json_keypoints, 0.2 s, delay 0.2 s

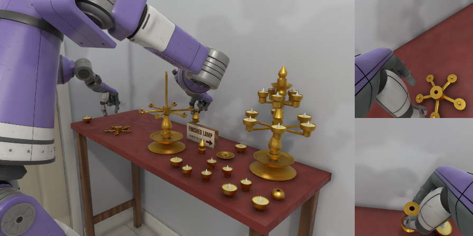R 655 -112 108, 25 37 -90, 86 -50 3, 7, tips 16 31 124, 16 61 126, 7 44 63, -10 43 56. L 500 225 93, 2 0 -100, -99 12 -2, 26, tips 15 -18 125, 15 -75 126, 6 -43 74, -10 -40 66. Base. Camera -406 -649 431, 82 49 -29, 51 -86 1
{"right": {"points": [625.6, -156.5, 215.2, 643.6, -105.8, 107.1, 666.6, -119.1, 108.0], "thumb": [15.5, 31.0, 124.5], "index": [16.0, 60.5, 125.9], "middle": [6.5, 44.5, 62.7], "ring": [-10.3, 43.0, 55.8]}, "left": {"points": [497.7, 225.0, 212.9, 477.2, 227.4, 92.5, 523.3, 221.9, 93.5], "thumb": [15.1, -17.9, 124.7], "index": [15.2, -75.4, 125.6], "middle": [6.2, -43.4, 74.3], "ring": [-9.8, -40.4, 66.0]}, "base": [0.0, 0.0, 0.000]}

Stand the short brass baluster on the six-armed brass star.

{"right": {"points": [590.2, -155.9, 298.3, 598.8, -102.7, 190.6, 618.0, -108.3, 191.2], "thumb": [18.8, 44.9, 120.4], "index": [18.3, 45.3, 120.9], "middle": [6.5, 45.0, 62.8]}, "left": {"points": [497.6, 225.0, 213.4, 476.8, 227.5, 92.9, 523.4, 221.9, 93.9], "index": [15.3, -75.6, 125.6], "middle": [6.2, -43.4, 74.5], "ring": [-9.8, -40.4, 66.1]}}
